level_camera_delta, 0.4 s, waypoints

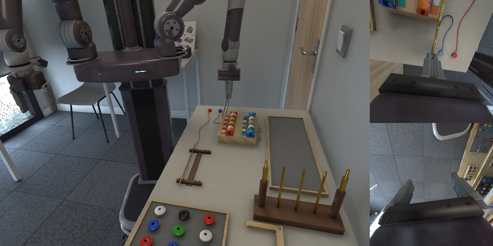R -534 315 740, 0 100 0, 100 0 -3, 94. L 166 437 1003, -6 98 -21, -96 0 27, 3. Base. Camera 519, -4 49 87, 100 8 0

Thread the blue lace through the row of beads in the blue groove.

R501500500500500500500 L568503558500500500497 B500500500
